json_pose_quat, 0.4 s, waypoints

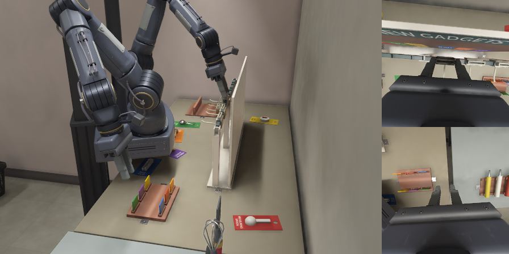R -27 -503 223, 23 -11 -97, -40 -91 0, 24. L 383 -72 286, 32 -14 -94, -41 -91 -1, 49. Base. Camera -27 -1351 717, 19 90 -40, 98 -21 0
{"right": {"position": [-0.027, -0.503, 0.223], "rotation": [0.028, 0.970, -0.204, 0.127], "gripper": 0.024}, "left": {"position": [0.383, -0.072, 0.286], "rotation": [0.034, 0.962, -0.209, 0.171], "gripper": 0.049}, "base": [0.000, 0.000, 0.000]}

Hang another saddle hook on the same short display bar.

{"right": {"position": [-0.027, -0.504, 0.223], "rotation": [0.029, 0.970, -0.204, 0.127]}, "left": {"position": [0.382, -0.072, 0.275], "gripper": 0.030}}
